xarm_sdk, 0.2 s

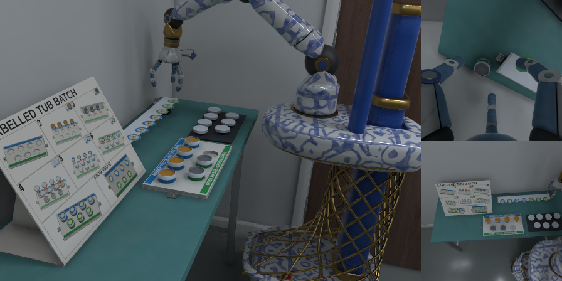R 617 -138 110, 7 -1 -100, 4 100 -1, 98, tips 0 -61 147, 48 28 147, -46 27 146. Base. Camera 192 1422 578, 14 -91 -40, -98 -18 6
arm.set_servo_cartesian([616.8, -138.0, 109.8, -179.4, 4.2, 177.6])
arm.set_gripper_position(584)
arm.move_thumb(0.0, -61.5, 146.5)
arm.move_index(48.0, 27.5, 146.7)
arm.move_middle(-46.4, 26.9, 146.4)
base.move(0.0, 0.0, 0.0)

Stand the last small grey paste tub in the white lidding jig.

arm.set_servo_cartesian([623.7, -140.4, 106.0, -179.9, 4.4, 169.7])
arm.set_gripper_position(470)
arm.move_thumb(0.0, -53.5, 146.6)
arm.move_index(38.0, 21.5, 146.7)
arm.move_middle(-35.9, 20.9, 146.4)
